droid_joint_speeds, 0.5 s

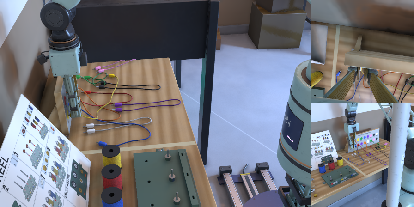R joints 9 49 97 0 34 -10, 843 -125 74, 0 0 -100, 3 -100 0, 11. Torso joints 160. Base. Camera 649 901 766, -6 -83 -56, -100 9 -2

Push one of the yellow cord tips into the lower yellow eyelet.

[-0.01, 0.02, -0.06, 0.00, 0.04, 0.01, 1.00, 0.000, 0.000, 0.000, 0.000]
